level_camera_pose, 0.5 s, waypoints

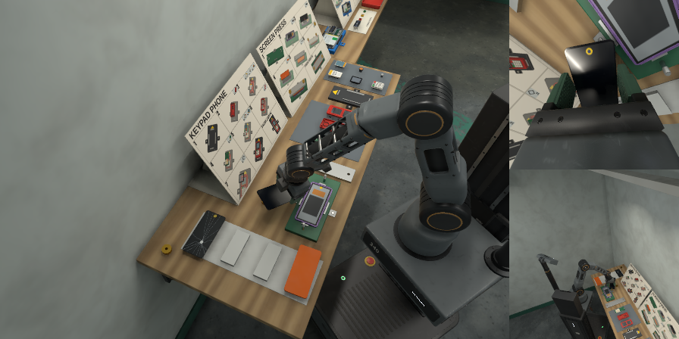R 81 948 655, -9 97 22, 49 24 -84, 69. Base. Camera 1035, -2 79 61, 100 2 0
R520737414491597522549524416069 B500500500

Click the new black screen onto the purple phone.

R531741424515594531590500456063
